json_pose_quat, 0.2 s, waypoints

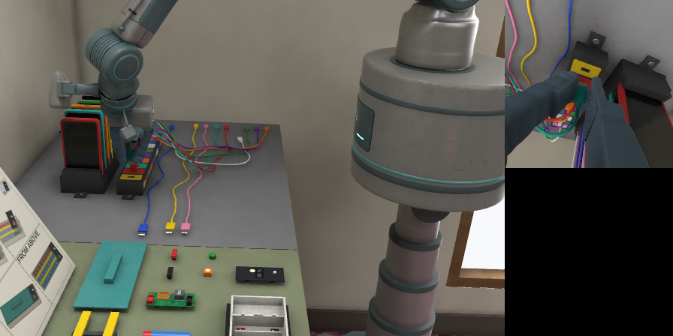R 657 89 83, 4 -40 -92, 100 7 1, 14. Base. Camera 444 1160 539, -4 -91 -40, -100 2 4
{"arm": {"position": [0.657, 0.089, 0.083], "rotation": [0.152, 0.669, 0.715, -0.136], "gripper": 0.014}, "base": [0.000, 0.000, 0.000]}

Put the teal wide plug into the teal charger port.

{"arm": {"position": [0.657, 0.089, 0.053], "rotation": [0.153, 0.668, 0.716, -0.135], "gripper": 0.008}}
